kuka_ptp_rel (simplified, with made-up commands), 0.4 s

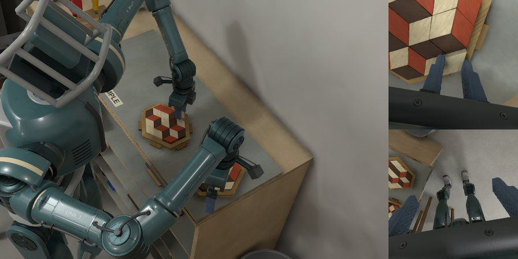R joints 104 19 -75 80 -80 111 -115, 476 -69 396, 0 0 -100, 0 -100 0, 110. L joints -20 107 -24 124 -104 44 30, 269 419 60, 1 2 -100, 17 98 2, 26. Torso joints 503. Base. Camera 532 -825 1527, -10 63 -77, 96 26 8

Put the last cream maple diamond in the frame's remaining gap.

R: PTP_REL {A1 -0.01, A2 0.05, A3 0.01, A4 0.05, A5 0.01, A6 0.00, A7 0.00}
L: PTP_REL {A1 -1.05, A2 -1.67, A3 0.85, A4 -0.66, A5 -1.38, A6 0.70, A7 0.15}
L: GRIP(20.7)
